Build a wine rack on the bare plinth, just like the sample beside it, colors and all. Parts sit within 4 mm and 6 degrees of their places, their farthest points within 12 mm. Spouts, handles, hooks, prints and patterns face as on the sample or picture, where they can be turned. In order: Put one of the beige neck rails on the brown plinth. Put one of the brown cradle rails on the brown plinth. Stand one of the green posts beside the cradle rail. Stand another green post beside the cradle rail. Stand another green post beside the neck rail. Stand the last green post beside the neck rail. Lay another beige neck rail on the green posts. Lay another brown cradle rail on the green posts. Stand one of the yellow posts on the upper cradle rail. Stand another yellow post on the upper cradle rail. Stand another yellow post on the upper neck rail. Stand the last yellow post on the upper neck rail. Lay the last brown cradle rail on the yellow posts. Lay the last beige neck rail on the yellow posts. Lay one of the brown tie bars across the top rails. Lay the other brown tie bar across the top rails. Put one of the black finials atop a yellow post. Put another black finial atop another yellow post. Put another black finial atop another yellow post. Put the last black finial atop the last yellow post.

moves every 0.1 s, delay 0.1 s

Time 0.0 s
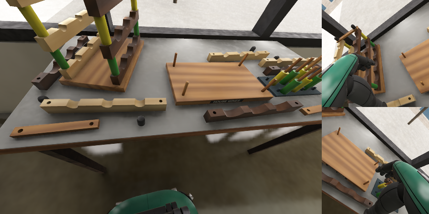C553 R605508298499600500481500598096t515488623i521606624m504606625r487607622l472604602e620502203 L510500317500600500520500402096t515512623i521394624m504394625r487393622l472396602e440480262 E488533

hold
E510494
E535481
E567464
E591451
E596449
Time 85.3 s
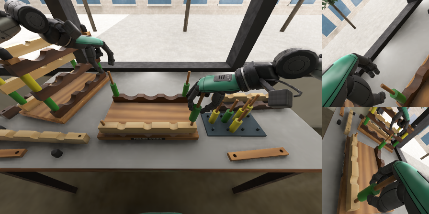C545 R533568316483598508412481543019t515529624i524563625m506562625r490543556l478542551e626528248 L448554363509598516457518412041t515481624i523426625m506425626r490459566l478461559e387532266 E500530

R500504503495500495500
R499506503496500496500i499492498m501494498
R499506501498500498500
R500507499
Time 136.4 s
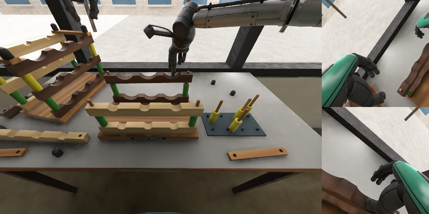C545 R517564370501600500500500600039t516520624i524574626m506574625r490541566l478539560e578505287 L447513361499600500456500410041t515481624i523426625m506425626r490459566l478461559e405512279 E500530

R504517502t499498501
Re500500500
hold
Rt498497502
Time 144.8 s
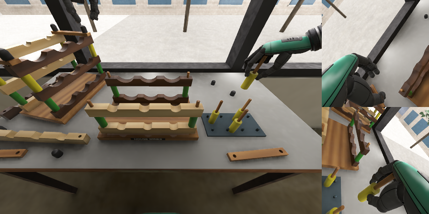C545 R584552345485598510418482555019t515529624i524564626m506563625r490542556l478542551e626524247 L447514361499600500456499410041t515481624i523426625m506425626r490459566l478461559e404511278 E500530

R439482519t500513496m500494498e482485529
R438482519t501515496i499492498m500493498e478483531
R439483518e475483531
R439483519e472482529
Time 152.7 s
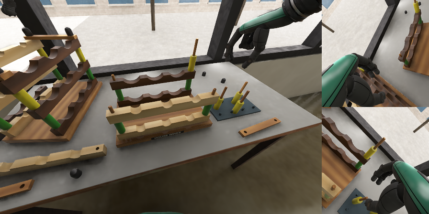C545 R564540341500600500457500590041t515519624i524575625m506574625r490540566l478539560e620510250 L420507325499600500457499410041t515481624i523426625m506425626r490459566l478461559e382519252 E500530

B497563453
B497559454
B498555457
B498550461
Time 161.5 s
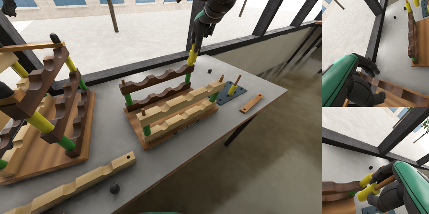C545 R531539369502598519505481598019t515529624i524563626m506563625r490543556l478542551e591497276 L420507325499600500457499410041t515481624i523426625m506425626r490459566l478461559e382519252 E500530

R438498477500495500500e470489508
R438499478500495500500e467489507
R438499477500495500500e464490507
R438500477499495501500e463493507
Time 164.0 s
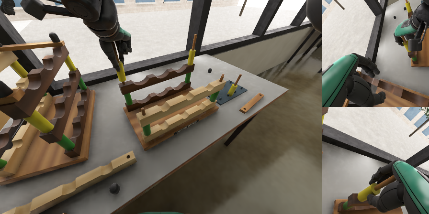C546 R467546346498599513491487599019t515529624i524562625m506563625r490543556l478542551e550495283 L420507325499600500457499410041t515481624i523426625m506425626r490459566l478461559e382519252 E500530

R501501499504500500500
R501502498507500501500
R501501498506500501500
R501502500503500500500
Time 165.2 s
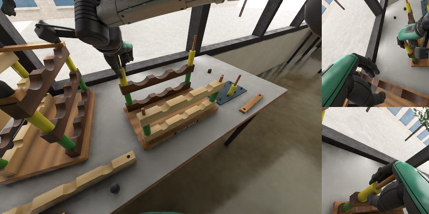C545 R468552347498598520490480598019t515529624i524562625m506563625r490543556l478542551e551495284 L420507325499600500457500410041t515481624i523426625m506425626r490459566l478461559e382519253 E500530

R501525503
hold
hold
hold
R501513501499500499500t501511497i499494498m500496498
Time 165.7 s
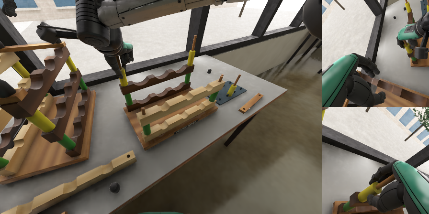C545 R468552347498598520490480597019t514529624i524562625m506563625r490543556l478542551e550496285 L420507325499600500457500410041t515481624i523426625m506425626r490459566l478461559e381519253 E500530

R500502500500500500500t500504499i500498499m500498499
R500501500t500499500i500501500m500501500
R500500500t500499500m500501500
R501494499t500499500i500502500m500502500
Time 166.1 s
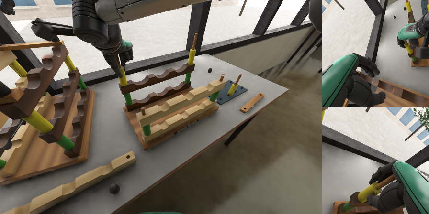C546 R468551345498598520490480598022t514527624i525563625m506564625r490543556l478542551e551495283 L420507325499600500457499410041t515481624i523426625m506425626r490459566l478461559e382518252 E500530

R500486500t500498500i500502500m500502500
R500470500t500495500i500507500m500506500r500499501l500499501e500489493
R502458500t500492500i499510500m500508500r500499502l500500503e501486491
R512454502t501494500i499508500r500498506l500499503e510486491
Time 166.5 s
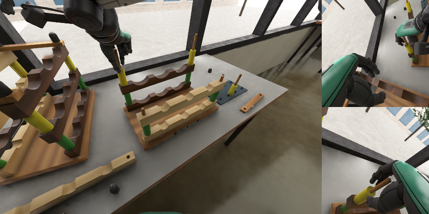C546 R468541345498598520490480597033t514523624i525571625m506571625r490542557l478541552e552492281 L420507325499600500457499410041t515481624i523426625m506425626r490459566l478461559e382518252 E500530

R526461506r500499504l501497504e522490494
R544480511m501502500r500499506l501498505e537494496
R558500515r500499505e549501498
R565514516r500499503l500501503e554506497
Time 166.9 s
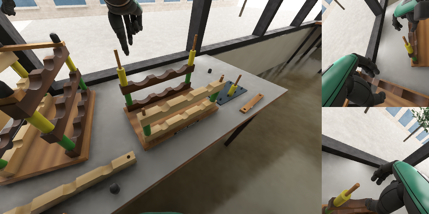C545 R480532349498598520490479597040t515519624i524575625m506574625r490541563l479539557e560489279 L420507325499600500457500410041t515481624i523426625m506425626r490459566l478461559e382519252 E500530

R565516516r500500502l500500502e553510495
R563517516r500500501e550513493
R563517516e547515491
R564517516e544516488
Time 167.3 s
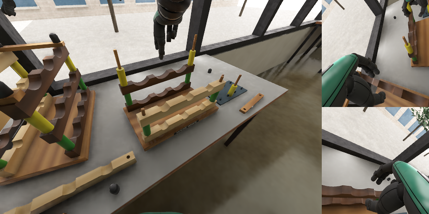C545 R509539356498598520490480597041t515519624i524575625m507575625r490540566l478539560e586494276 L420507325499600500457499410041t515481624i523426625m506425626r490459566l478461559e382519252 E500530

R564517515499500499500e541517486
R564517515e538519486
R564516516e535518484
R564517515
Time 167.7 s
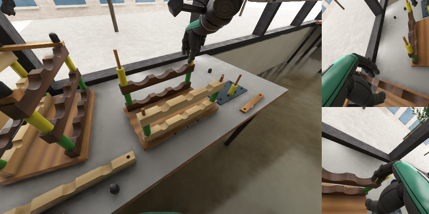C545 R532545361498598519490481598041t515519624i524575625m507575625r490540566l478539560e599500272 L420507325499600500457499410041t515481624i523426625m506425626r490459566l478461559e382519252 E500530

R564518515500501499500
R564517516
R564517515e521518485
R563516515499500500500e517515486
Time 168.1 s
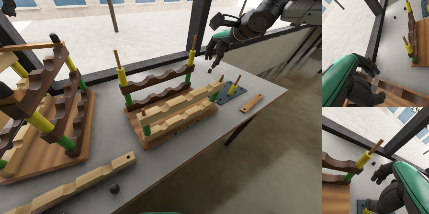C545 R558552367499598519490481598041t515519624i524575625m507575625r490540566l478539560e611508265 L420507325499600500457499410041t515481624i523426625m506425626r490459566l478461559e382519252 E500530

R563516515e513516491
R563517515e511517493
R562518514e508514496
R556517513
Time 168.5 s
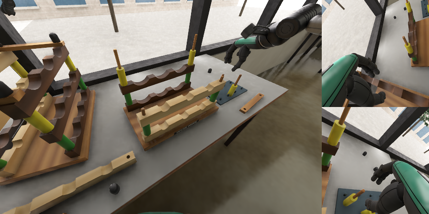C546 R584559373498598518490482598041t515519624i524575625m507575625r490540566l478539560e616515261 L420507325499600500457499410041t515481624i523426625m506425626r490459566l478461559e382518252 E500530

R547516511
R531515507
R517512504
R507506502
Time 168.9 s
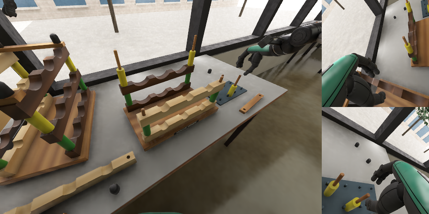C545 R601566377498598518490482598041t515519624i524575625m507575625r490540566l478539560e618520261 L420507325499600500457499410041t515481624i523426625m506425626r490459566l478461559e381519252 E500530

hold
hold
hold
R499505499t500503500i500497500m500498500
R499510499t500502500i500499500m500499500
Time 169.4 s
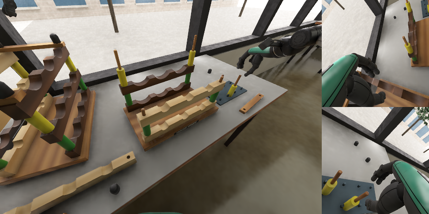C545 R602567377499598519491481598041t515519624i524575625m507575625r490540566l478539560e618521261 L420507325499600500457499410041t515481624i523426625m506425626r490459566l478461559e382519252 E500530

R500517499t500507499i500497500m500497500r500500499l501500498
R500520499t500499500i500499500m500501500r500500501l501500500
R499523499499500500500t500505500i500497500m500498500r500500499l500500499
R499523500t500499500i500499500r500500501l500500501
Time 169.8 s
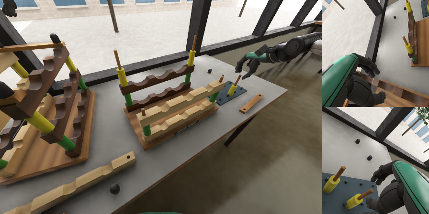C545 R602573377499598519491481598034t515524624i524572625m507573625r490540565l479539559e618523261 L420507325499600500457499410041t515481624i523426625m506425626r490459566l478461559e382519252 E500530

R499523500t500503500i500498500r500500499e498502504
R500523500t500498500i500501500r500500501
R500522500i500501500
R501523500i500501500
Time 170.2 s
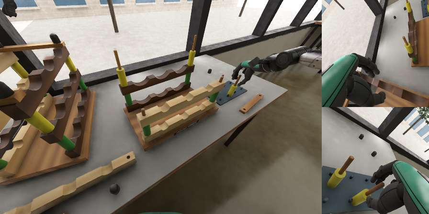C545 R601582377499598518490482598031t515525624i524570625m507571625r490540566l479539560e618524262 L420507325499600500457499410041t515481624i523426625m506425626r490459566l478461559e382519252 E500530

R501519500
R500514500
hold
R500502499
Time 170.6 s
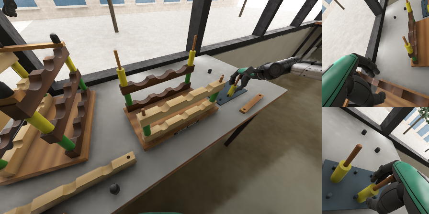C545 R602590377499598518491482598034t515523624i524571625m507571625r490540566l479539560e617527263 L420507325499600500457499410041t515481624i523426625m506425626r490459566l478461559e382519252 E500530

hold
hold
Rt500502500i500497500m500498500
Rt500504500i500495500m500496500
Ri500495500
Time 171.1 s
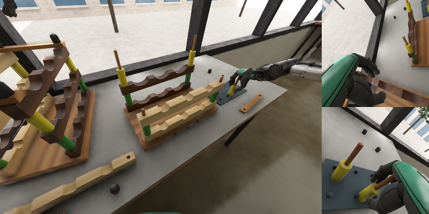C545 R602591377499598518491482598033t515523624i524571625m507571625r490540566l479539560e618527263 L420507325499600500457499410041t515481624i523426625m506425626r490459566l478461559e382519252 E500530

Rt500504500i500495500m500496500
Rt500503500i500495500m500496500
Rt500503500i500495500m500496500
Rt500498500i500499500m500496500
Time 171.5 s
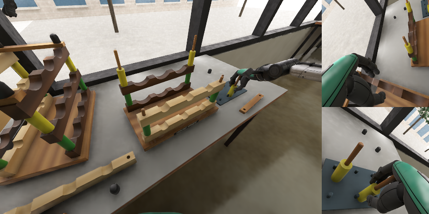C545 R602591377499598518491482598023t515527624i524564626m507566625r490540566l479539560e618527263 L420507325499600500457499410041t515481624i523426625m506425626r490459566l478461559e382519252 E500530

Rt500502500i500498500m499500500
Rt501509498i499496499m500498499r500500498l500500498
Rt501515496i499493498m500496498r500500497l501500497
Rm500495498r500500497
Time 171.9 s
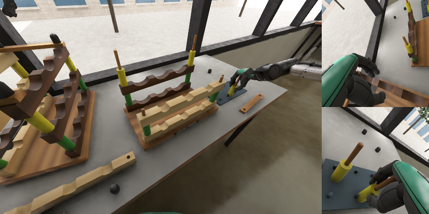C545 R602591377499598518491482598021t515528624i524563626m506564625r490540566l479539559e618527263 L420507325499600500457499410041t515481624i523426625m506425626r490459566l478461559e382519252 E500530

Rt501513497i499492498m500494498r500500497l501501497
Rr500500497
Rt502513497r500500497l500500498
R499499500t502514496i498492497m499494498r500500497l500500498
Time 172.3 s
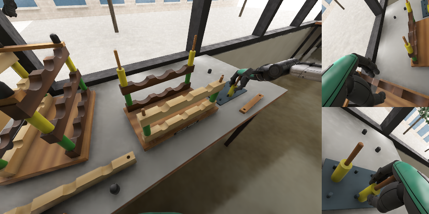C545 R602591377499598518491482598019t515529624i524562626m507564625r490540561l479540555e618527263 L420507325499600500457499410041t515481624i523426625m506425626r490459566l478461559e382519252 E500530

R499494499l500500498
R497487498t502515496r500501497l500501498
R492474494m500494498l500501498
R485464489
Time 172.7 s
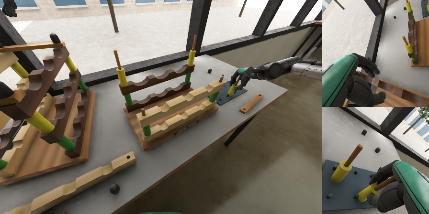C545 R601589376499598518491482598019t515529624i524562625m506563625r490540559l479540553e618527263 L420507325499600500457499410041t515481624i523426625m506425626r490459566l478461559e382519252 E500530

R479453485r499501499l500501499e507483485
R475448482e505483485
R473445480e504484487
R472445479r500501499l500501499e502483489
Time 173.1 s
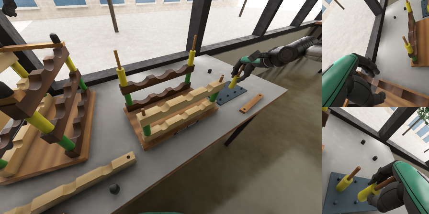C545 R593571371499598518491482598019t515529624i524562625m506563625r490541557l478541551e620521257 L420507325499600500457499410041t515481624i523426625m506425626r490459566l478461559e382519252 E500530

R471445479
R468447477
R464453475
R461460473
